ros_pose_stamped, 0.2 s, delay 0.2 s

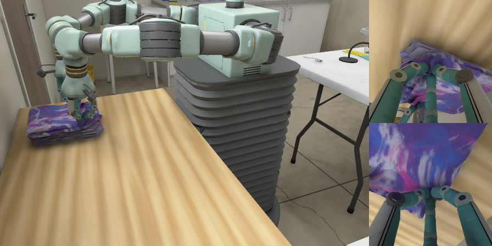R 613 -70 76, 2 15 -99, -8 -98 -15, 5, tips 0 -10 146, 9 4 146, -10 5 148. L 594 68 79, 7 -13 -99, 64 77 -6, 7, tips 0 10 147, 11 -6 149, -10 -4 147. Base. Camera 582 949 509, -31 -82 -49, -93 36 0
right_pose: {position: {x: 0.6128, y: -0.0704, z: 0.0763}, orientation: {x: -0.996, y: 0.042, z: -0.006, w: 0.077}}
right_gripper: {position: 0.0049}
right_thumb: {thumb_x: 0.0000, thumb_y: -0.0102, thumb_z: 0.1462}
right_index: {index_x: 0.0092, index_y: 0.0042, index_z: 0.1462}
right_middle: {middle_x: -0.0098, middle_y: 0.0053, middle_z: 0.1482}
left_pose: {position: {x: 0.5942, y: 0.0675, z: 0.0787}, orientation: {x: 0.339, y: 0.938, z: -0.051, w: 0.057}}
left_gripper: {position: 0.0069}
left_thumb: {thumb_x: 0.0000, thumb_y: 0.0101, thumb_z: 0.1467}
left_index: {index_x: 0.0114, index_y: -0.0060, index_z: 0.1485}
left_middle: {middle_x: -0.0104, middle_y: -0.0043, middle_z: 0.1475}
base: {forward: 0.0000, left: 0.0000, turn_left: 0.000}

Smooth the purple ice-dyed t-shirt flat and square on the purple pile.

right_pose: {position: {x: 0.6123, y: -0.0705, z: 0.0779}, orientation: {x: -0.996, y: 0.042, z: -0.005, w: 0.077}}
right_gripper: {position: 0.0029}
right_index: {index_x: 0.0087, index_y: 0.0045, index_z: 0.1461}
right_middle: {middle_x: -0.0073, middle_y: 0.0043, middle_z: 0.1473}
left_pose: {position: {x: 0.5943, y: 0.0682, z: 0.0794}, orientation: {x: 0.338, y: 0.938, z: -0.056, w: 0.048}}
left_gripper: {position: 0.0001}
left_index: {index_x: 0.0073, index_y: -0.0044, index_z: 0.1472}
left_middle: {middle_x: -0.0087, middle_y: -0.0046, middle_z: 0.1469}
base: {forward: 0.0000, left: -0.0001, turn_left: 0.000}
